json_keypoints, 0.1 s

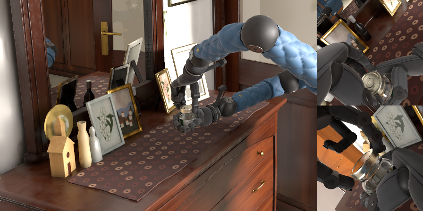R 526 312 106, -29 95 -10, 96 29 -3, 18, tips 19 31 120, 26 76 125, 6 54 120, -14 43 56. L 537 276 159, -1 -3 -100, -93 37 -1, 48, tips 17 -15 124, 26 -79 124, 6 -80 124, -13 -41 67. Camera -296 1724 688, 52 -80 -30, -84 -53 -5
{"right": {"points": [560.3, 197.7, 117.9, 507.9, 306.7, 106.5, 543.9, 317.4, 105.6], "thumb": [19.4, 30.9, 120.0], "index": [26.2, 75.8, 124.5], "middle": [5.6, 54.0, 119.9], "ring": [-13.6, 43.3, 55.9]}, "left": {"points": [537.9, 280.2, 278.8, 505.4, 288.7, 158.7, 568.4, 263.4, 159.0], "thumb": [16.9, -15.2, 123.5], "index": [26.5, -79.1, 124.4], "middle": [5.6, -80.1, 124.4], "ring": [-13.1, -40.6, 66.9]}}

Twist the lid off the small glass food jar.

{"right": {"points": [561.1, 197.4, 118.2, 515.6, 308.4, 106.5, 537.7, 315.0, 105.9], "thumb": [22.9, 62.7, 106.6], "index": [25.6, 67.8, 123.9], "middle": [5.6, 45.4, 116.0], "ring": [-13.6, 43.3, 55.6]}, "left": {"points": [537.8, 280.4, 278.5, 514.4, 285.1, 158.4, 558.9, 267.2, 158.7], "thumb": [20.4, -52.0, 112.0], "index": [25.0, -60.7, 120.9], "middle": [5.6, -63.7, 119.3], "ring": [-13.1, -40.6, 64.3]}}
